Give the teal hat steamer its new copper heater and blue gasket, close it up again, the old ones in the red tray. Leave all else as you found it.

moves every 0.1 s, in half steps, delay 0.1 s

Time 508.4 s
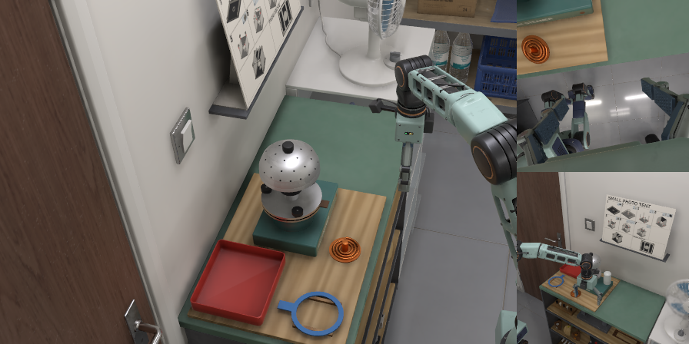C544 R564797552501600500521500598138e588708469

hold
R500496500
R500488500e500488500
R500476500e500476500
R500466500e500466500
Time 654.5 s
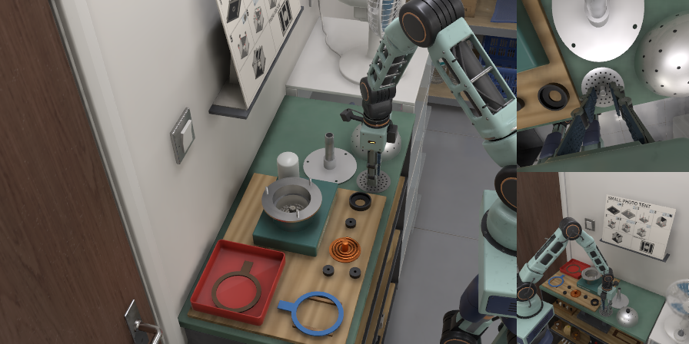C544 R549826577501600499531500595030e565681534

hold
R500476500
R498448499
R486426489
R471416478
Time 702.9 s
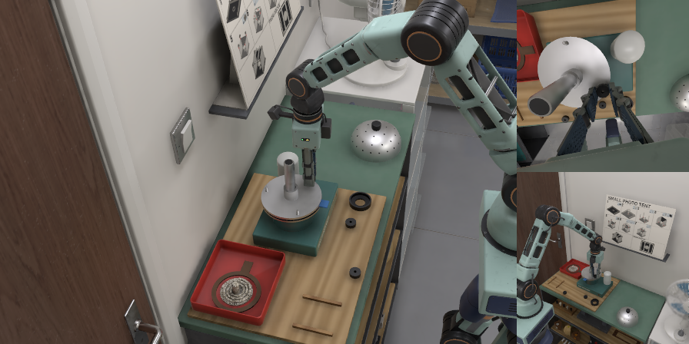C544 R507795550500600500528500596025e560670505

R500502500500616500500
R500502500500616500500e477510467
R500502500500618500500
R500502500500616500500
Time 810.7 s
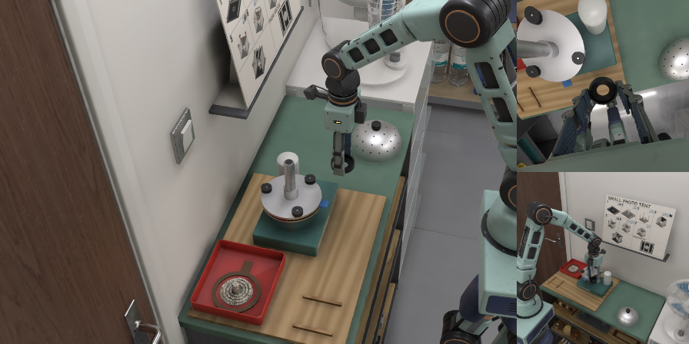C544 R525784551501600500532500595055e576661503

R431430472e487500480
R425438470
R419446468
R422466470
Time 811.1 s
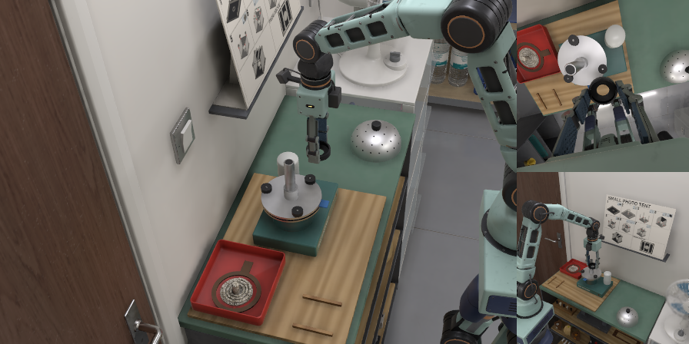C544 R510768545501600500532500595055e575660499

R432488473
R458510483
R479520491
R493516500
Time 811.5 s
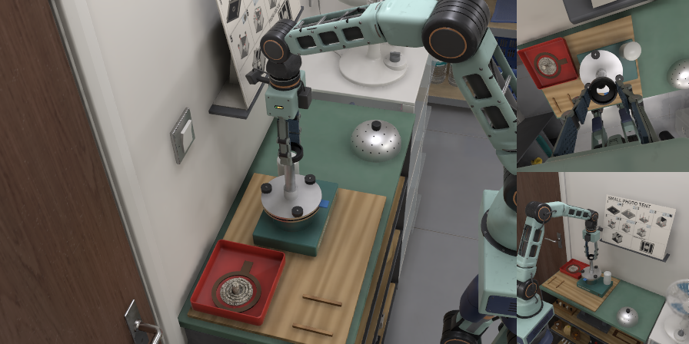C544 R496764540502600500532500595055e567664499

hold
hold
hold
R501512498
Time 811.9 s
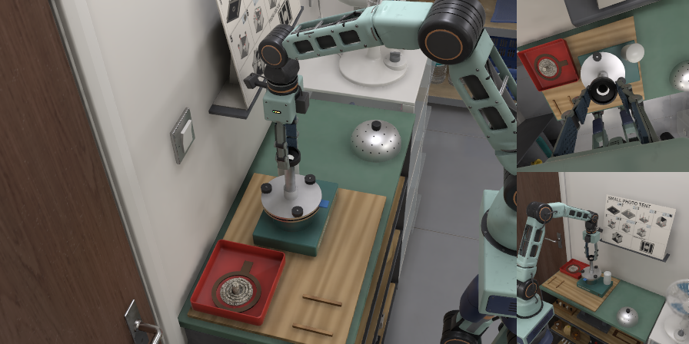C544 R495766540501600500532500595055e566665499

R501526498
R500538500
R500548500
R500558500502498501500
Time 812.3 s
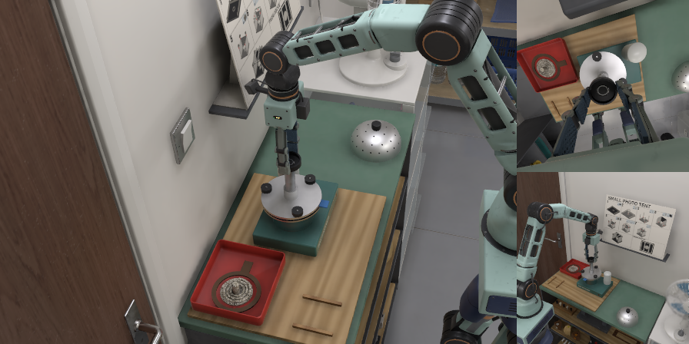C544 R495771540501600500532500595055e565666499

R500562500
R500556500500500500500
R500546500
R500532500
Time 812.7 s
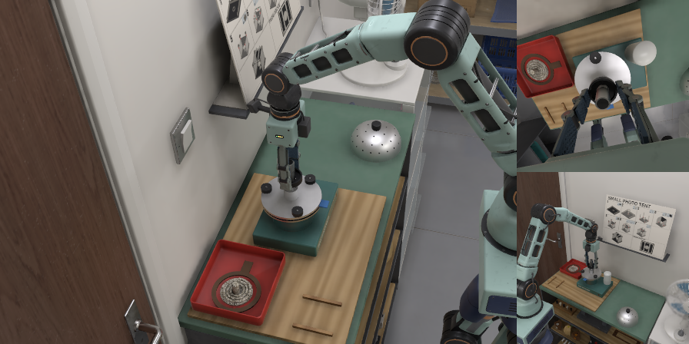C544 R495784540501600500532500595055e560669501

R500522500
hold
hold
R500500500
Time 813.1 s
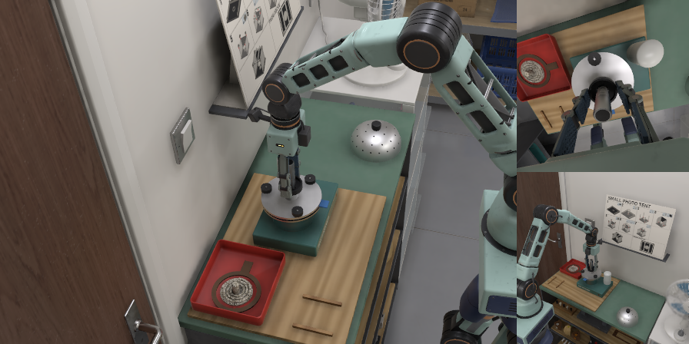C544 R495789540501600500532500595055e558670502

hold
R500500500500500500519
hold
hold
hold
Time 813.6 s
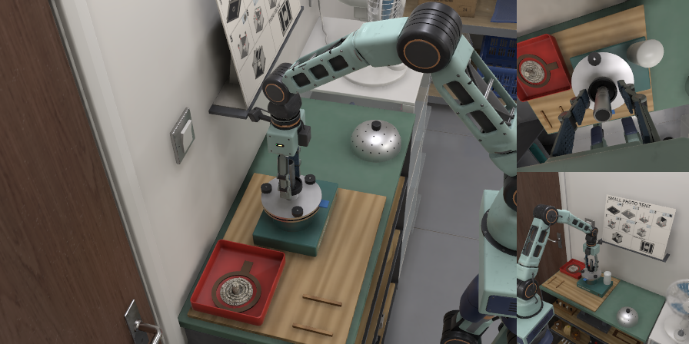C544 R495789540501600500532500595068e558670502

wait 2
R500498500
R501484498
R510468497500500500497
R537466498
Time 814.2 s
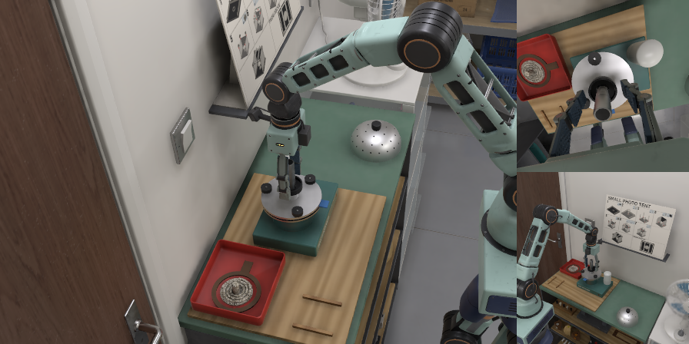C544 R495788540501600500532500595074e559670502

R562474505500500500495
R576488529
R580500554500500500497
R576510571
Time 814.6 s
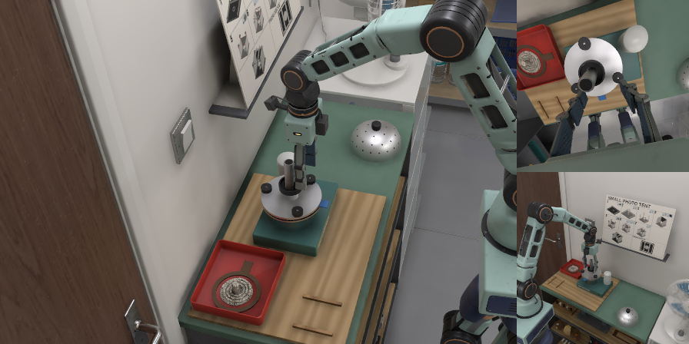C544 R507782542500600500532500595069e568664501

R570514579501500498497
R565518583
R561520585500500500497
R560520586
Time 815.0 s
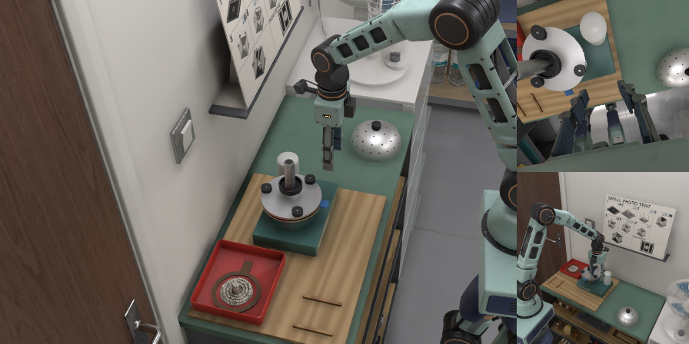C544 R523785558501600500532500595062e572663507

R557522587501500498497
R553524586501500498500
R552526590500500500497
R552528590
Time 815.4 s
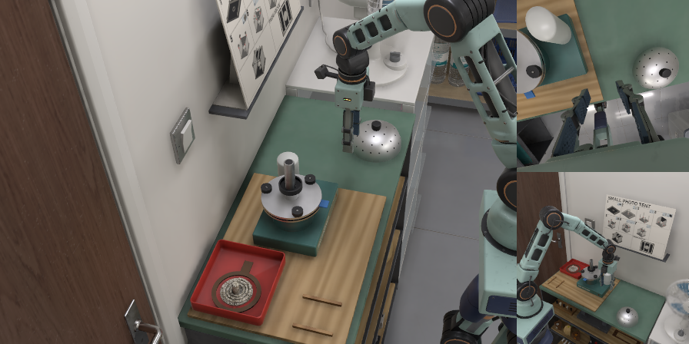C544 R535790577501600500531500595056e572667518

R550530589501500498497
R547532587
R545534585
R542534580
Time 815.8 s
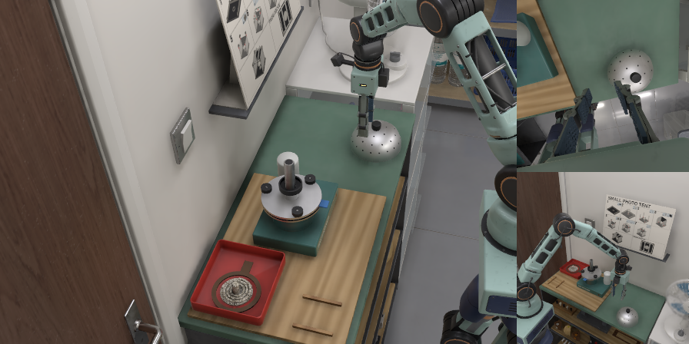C544 R547797596501600499531501595050e572674531

R535534570502500501496
R522530547
R512522527
R506512512
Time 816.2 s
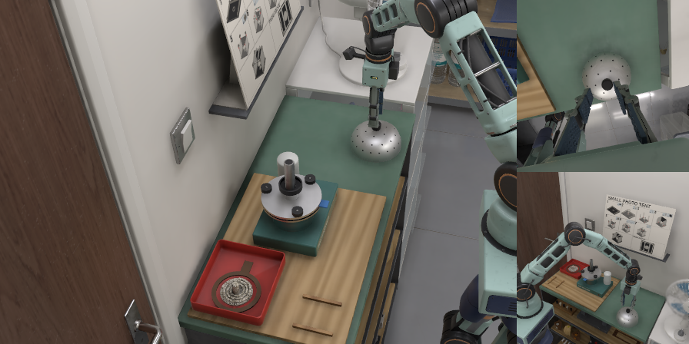C544 R554804611501600498531501595046e573683543

hold
hold
hold
R500516500
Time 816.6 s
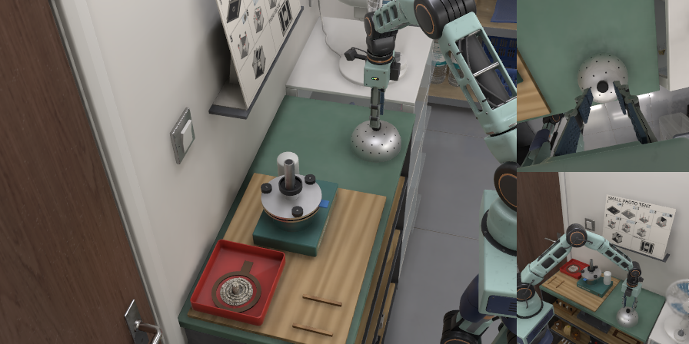C544 R555806613501600499531501595046e574684544

R500532500
R500532500e488516506
R500522500
R498512499
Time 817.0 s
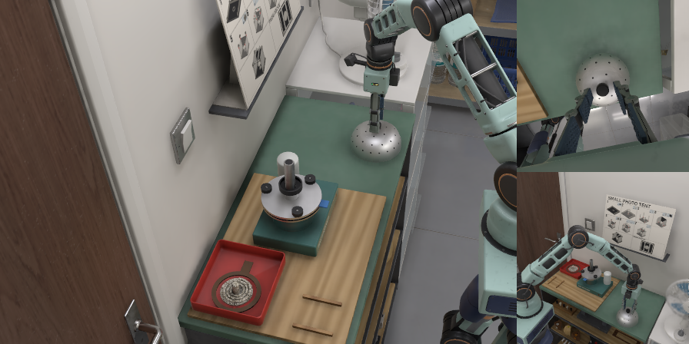C544 R555811613501600499531501595046e572686546

hold
hold
R500498500500500500460
R500498500500500500460
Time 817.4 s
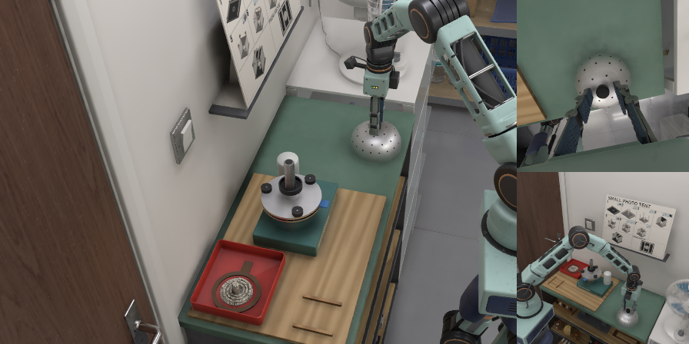C544 R555812613501600499531500595046e571687546

R500500500500500500460
R500500500500500500463
hold
hold
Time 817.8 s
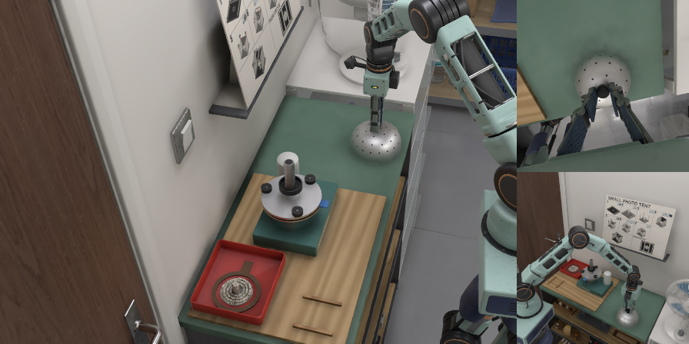C544 R555812613501600499531500595025e571687546

hold
hold
R495476496
R490448490
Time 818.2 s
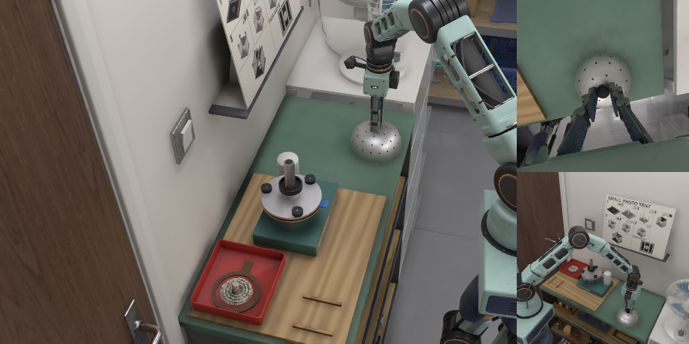C544 R555812613501600499531500595025e571687546

R480426474
R469416458
R459416448
R454418445500500500500
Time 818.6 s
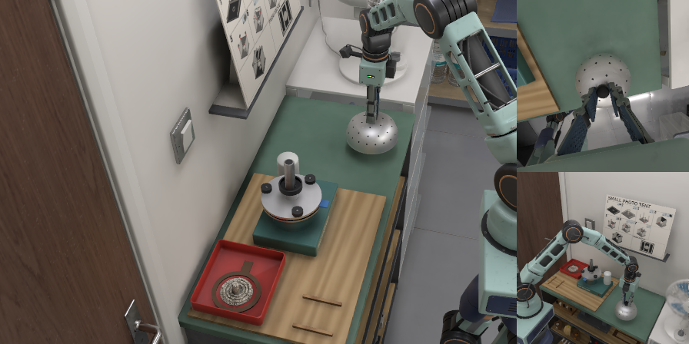C544 R550798607501600500531500595025e572679538

R452424441
R451428439
R450432437
R449434435
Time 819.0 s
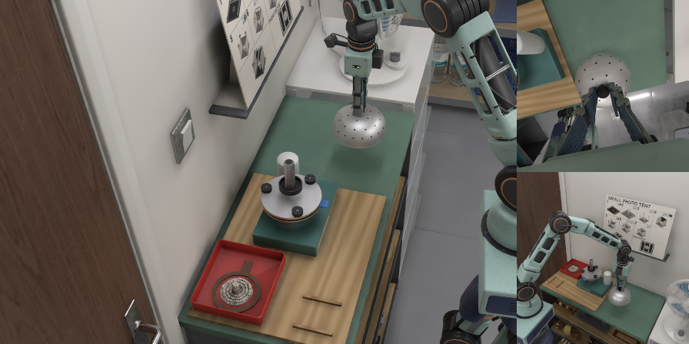C544 R540781595501600500531499595025e573669524

R447434434
R446436433
R444438432
R445440430
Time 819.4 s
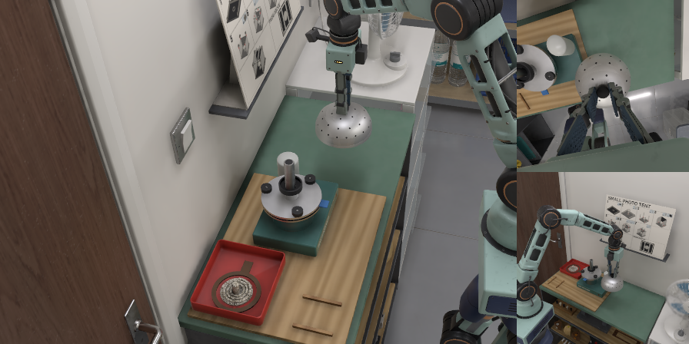C544 R528767580501600500532499595025e575664513

R444442429500498500500
R442444428
R442448428
R439452425
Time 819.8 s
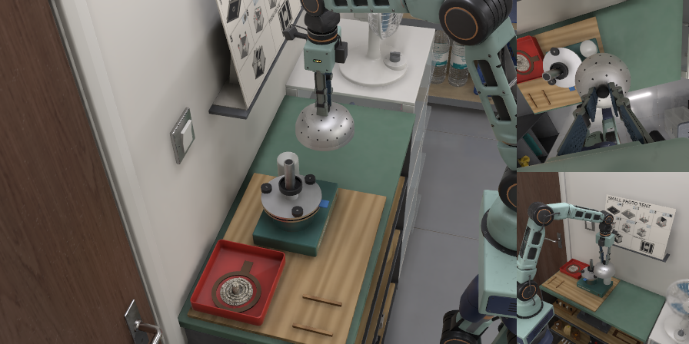C544 R516754565501600501531499595025e577661505

R439460425
R439470425
R444490429
R454510439
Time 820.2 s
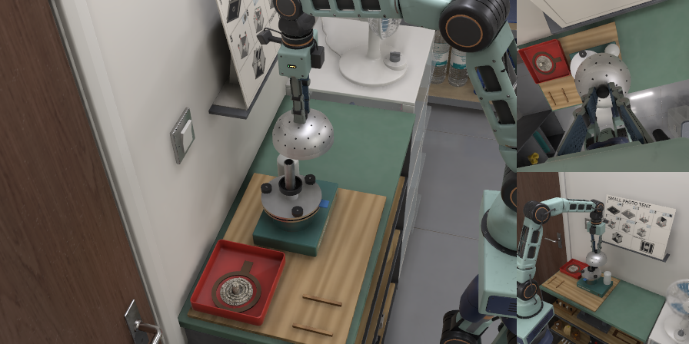C544 R502745549501600501531499595025e574661500

R471524465
R487528485
R498518496
R500504500
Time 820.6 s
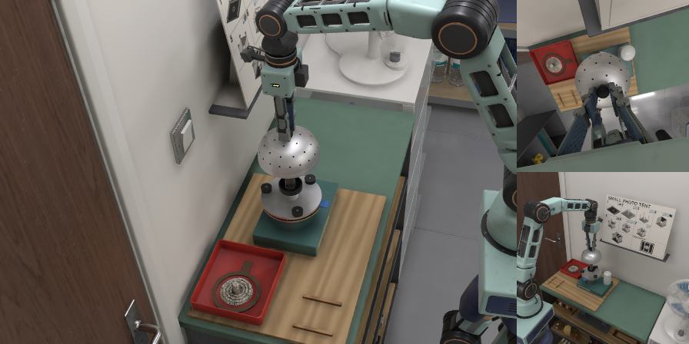C544 R495750540501600501531499595025e571662499

hold
hold
R502510501
R503522500
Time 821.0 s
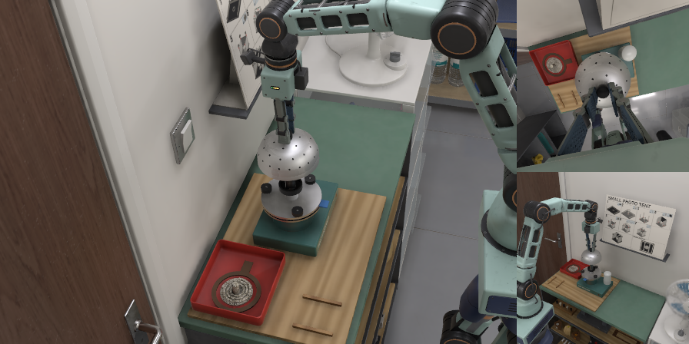C544 R495750540501600501531499595025e571662499

R500530500
R500532500
R500528500
R501518498
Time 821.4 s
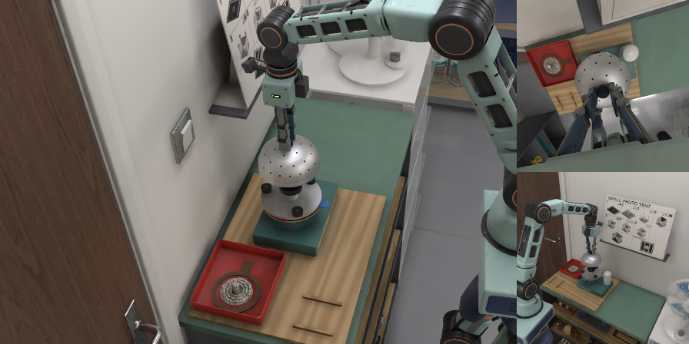C544 R495756540501600501531499595025e570663499

R500508500
hold
hold
R500500500500500500521
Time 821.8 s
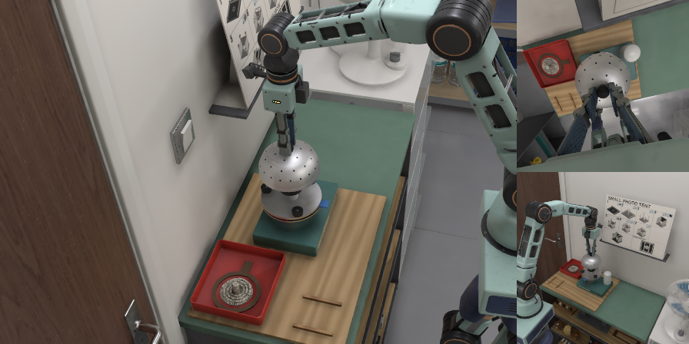C544 R495759540501600501531499595025e569663499

hold
hold
hold
hold
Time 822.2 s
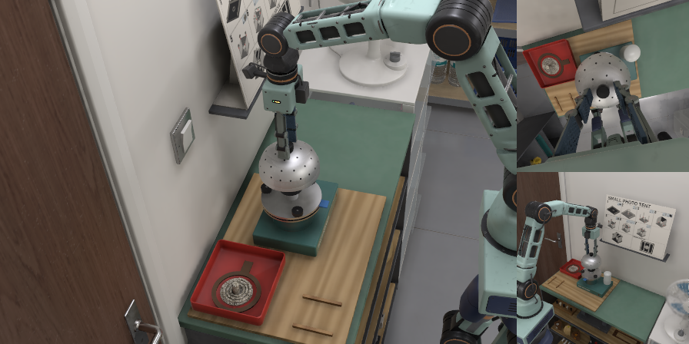C544 R495759540501600501531499595046e569663499

hold
R500490500
R500470500
R511454496500500500514
R530448490
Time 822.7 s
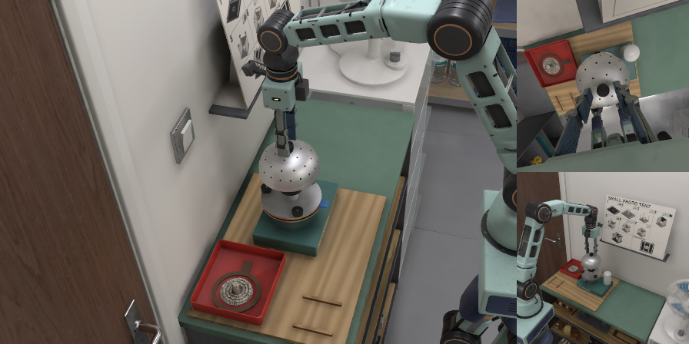C544 R495756540501600501531499595046e570663499

R551450483500500500537
R571460476
R581468474500500500540
R585474472498502499500
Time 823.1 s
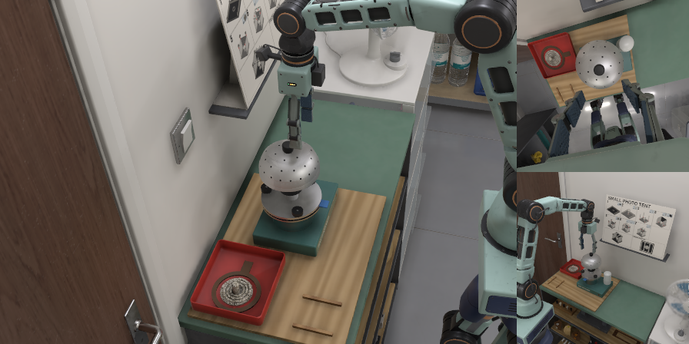C544 R505746536501600501531499595085e582657495

R579480473498502499536
R570486475
R555490481500500497517
R538494486
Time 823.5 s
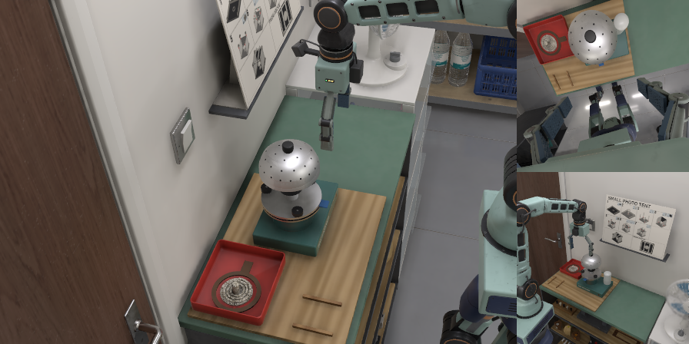C544 R523741530500600501532499595131e600653490

R520498493
R508500496
hold
R500500500
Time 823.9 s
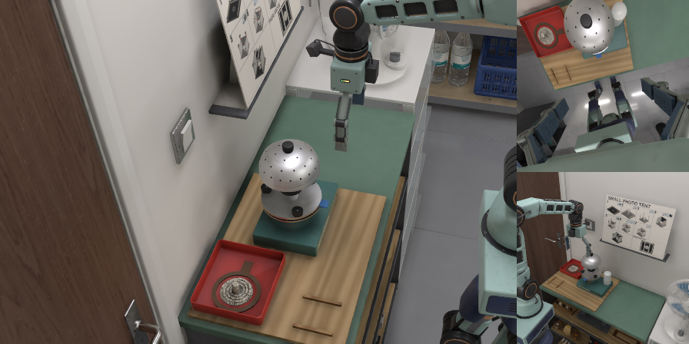C544 R528740528501600501532499595138e605653489

hold
hold
hold
hold
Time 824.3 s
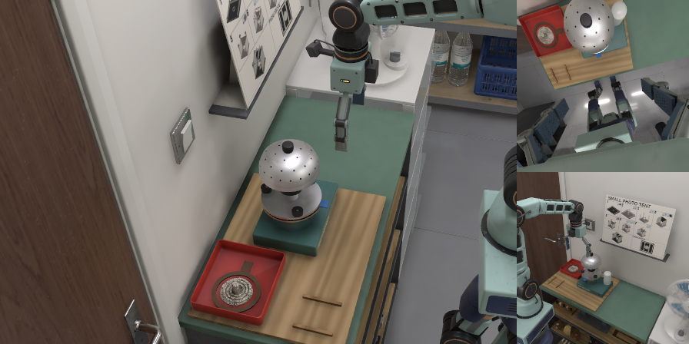C544 R528740528501600500532499595138e605653489

hold
hold
hold
hold
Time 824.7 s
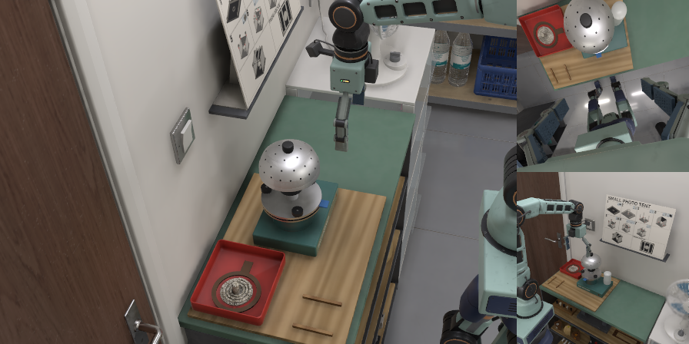C544 R528740528501600500532499595138e605653489

done
